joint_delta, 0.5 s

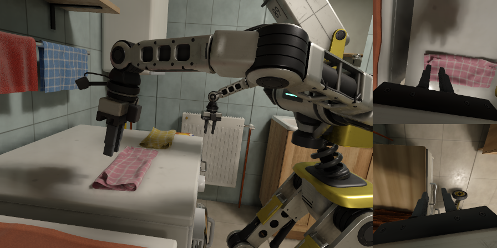R joints 47 109 -77 91 -76 60 64, 239 -614 793, 3 0 -100, -99 -10 -3, 33. L joints 107 22 -111 59 -73 77 22, 611 169 937, 17 -4 -98, -19 -98 0, 20. Torso joints 326. Base. Camera 488 687 1120, -8 -97 -22, -99 7 8

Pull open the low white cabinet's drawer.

R521544308600525174541500 L499500500500499499500500 T501 B500500500
